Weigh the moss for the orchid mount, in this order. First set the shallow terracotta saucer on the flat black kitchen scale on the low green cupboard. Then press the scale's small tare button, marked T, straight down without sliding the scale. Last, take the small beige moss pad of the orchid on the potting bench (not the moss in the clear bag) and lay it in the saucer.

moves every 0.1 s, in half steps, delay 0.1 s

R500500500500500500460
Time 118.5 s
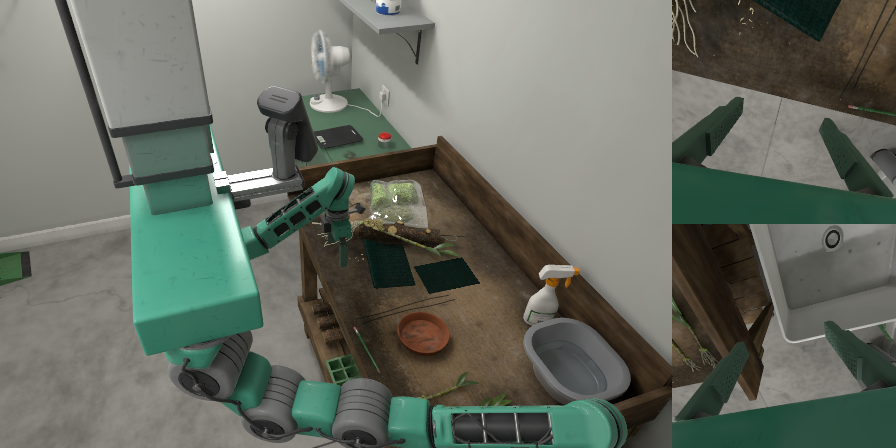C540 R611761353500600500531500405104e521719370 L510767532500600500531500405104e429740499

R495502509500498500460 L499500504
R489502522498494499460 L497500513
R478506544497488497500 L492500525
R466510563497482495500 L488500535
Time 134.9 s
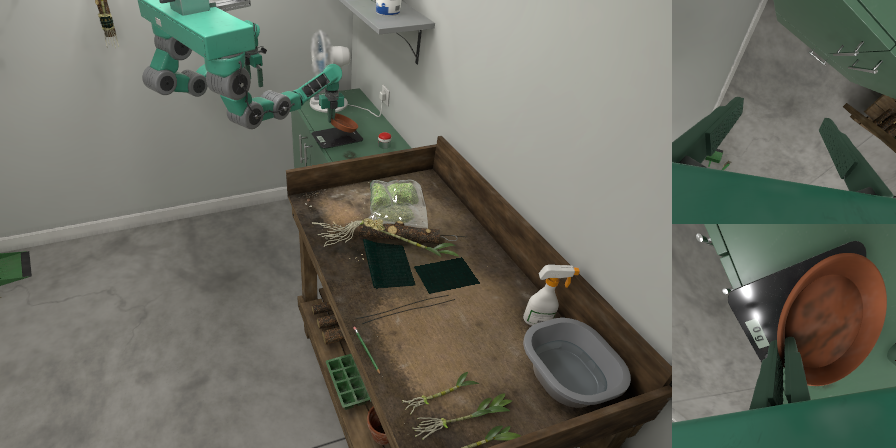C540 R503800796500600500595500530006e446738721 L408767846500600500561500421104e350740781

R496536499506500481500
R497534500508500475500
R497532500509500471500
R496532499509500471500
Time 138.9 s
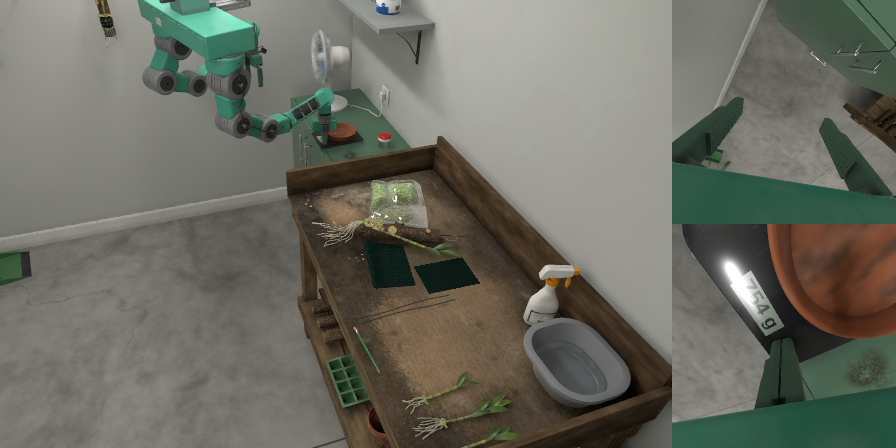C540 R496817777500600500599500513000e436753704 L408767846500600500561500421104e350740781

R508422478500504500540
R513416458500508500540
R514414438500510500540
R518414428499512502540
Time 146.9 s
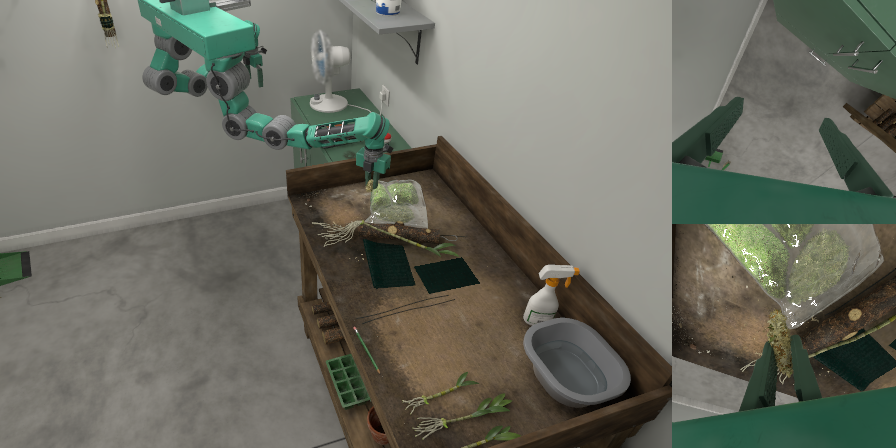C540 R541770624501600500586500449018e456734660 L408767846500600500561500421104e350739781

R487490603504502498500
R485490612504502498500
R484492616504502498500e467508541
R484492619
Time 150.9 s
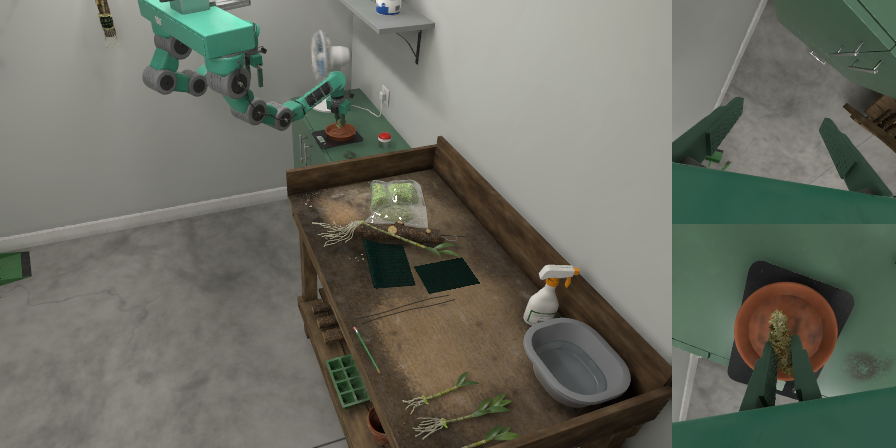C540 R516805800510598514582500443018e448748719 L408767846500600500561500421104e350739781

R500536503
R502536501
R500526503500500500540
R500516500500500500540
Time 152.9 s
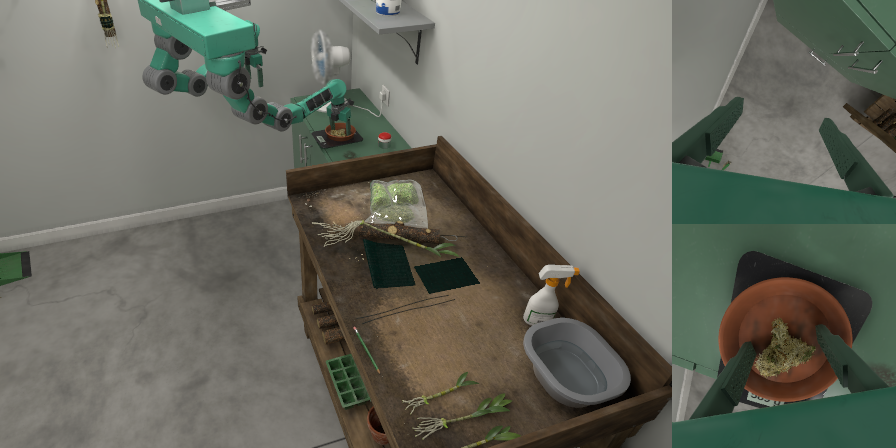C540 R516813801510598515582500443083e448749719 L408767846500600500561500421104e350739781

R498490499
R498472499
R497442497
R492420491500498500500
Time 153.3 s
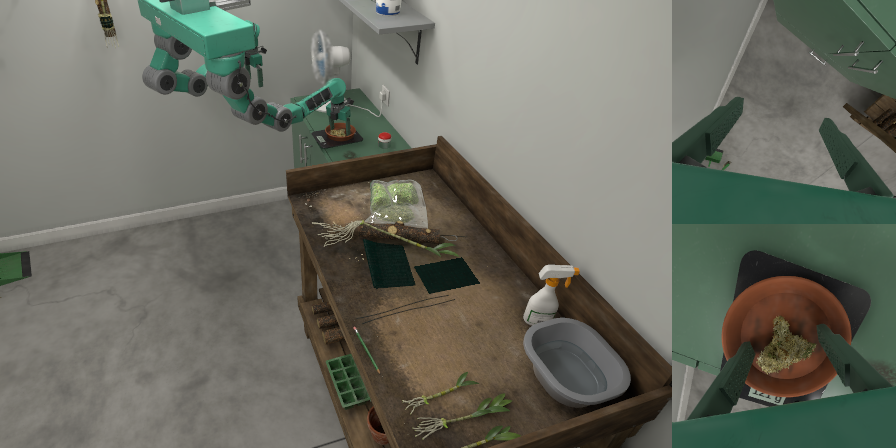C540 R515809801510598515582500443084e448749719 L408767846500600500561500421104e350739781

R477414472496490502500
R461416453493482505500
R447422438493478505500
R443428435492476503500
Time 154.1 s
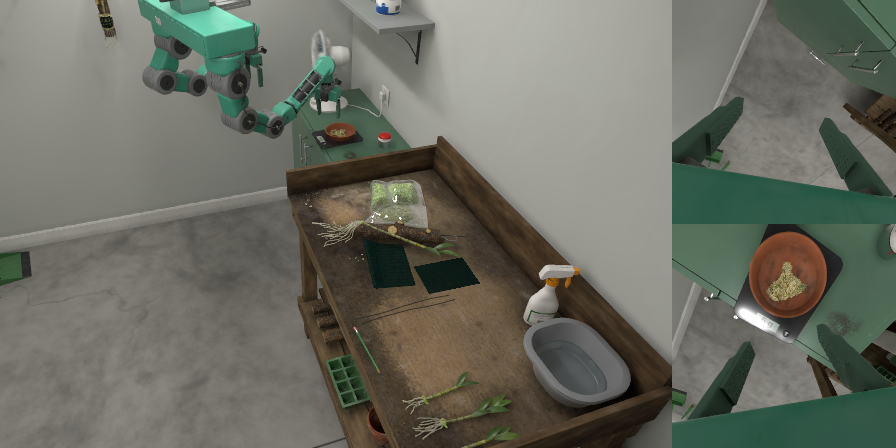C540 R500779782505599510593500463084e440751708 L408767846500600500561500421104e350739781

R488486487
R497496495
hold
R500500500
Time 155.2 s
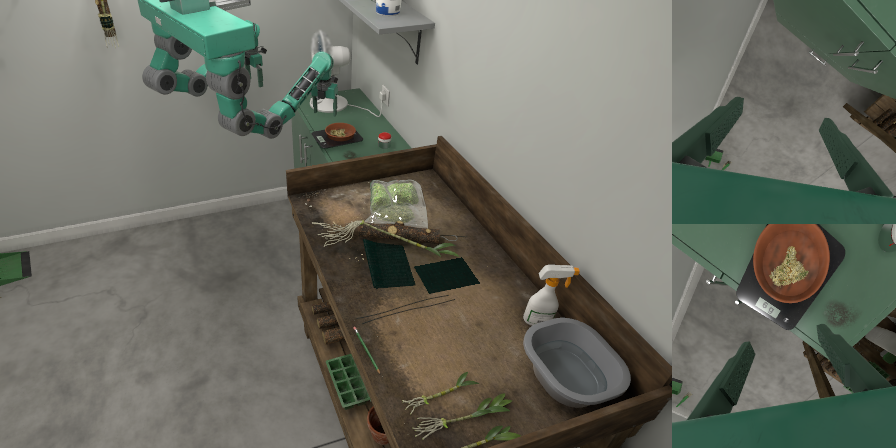C540 R497776779503600508594500466084e439751708 L408767846500600500561500421104e350739781

done
